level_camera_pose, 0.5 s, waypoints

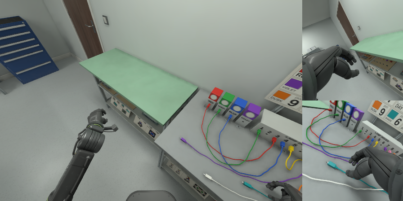R 490 605 39, -22 96 14, 53 0 85, 21, tips 13 22 104, 20 56 106, 5 57 105, -8 34 56, -18 33 50. L -237 498 336, 3 85 52, 47 45 -76, 21, tips 12 -23 104, 20 -56 105, 6 -56 105, -8 -34 55, -18 -33 50. Base. Head 0 48. Camera 1513, 0 74 67, 100 0 0
R623651260478596514553500585021t500500500i500500500m500500500r500500500l500500500 L441625334503585552547545424021t500500500i500500500m500500500r500500500l500500500 B500500500 E500500

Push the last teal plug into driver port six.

R618654263478596514553500585021t500499501l501500499
